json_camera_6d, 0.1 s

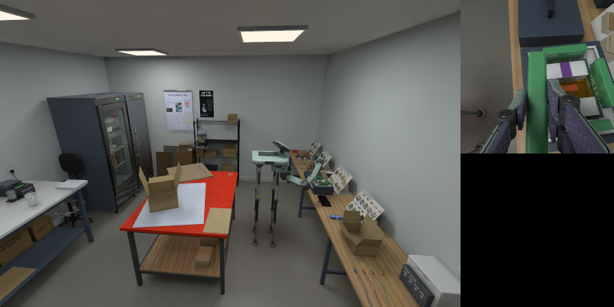R 1150 243 2793, 14 57 81, 97 7 -22, 22. Base. Camera 2255, 0 -94 -33
{"arm": {"position": [1.150, 0.243, 2.793], "rotation": [0.182, -0.821, 0.540, 0.973, 0.073, -0.217], "gripper": 0.022}, "base": [0.000, 0.000, 0.000]}

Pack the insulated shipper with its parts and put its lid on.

{"arm": {"position": [1.164, 0.230, 2.830], "rotation": [0.099, -0.826, 0.554, 0.992, 0.038, -0.120], "gripper": 0.010}, "base": [0.000, 0.000, 0.000]}
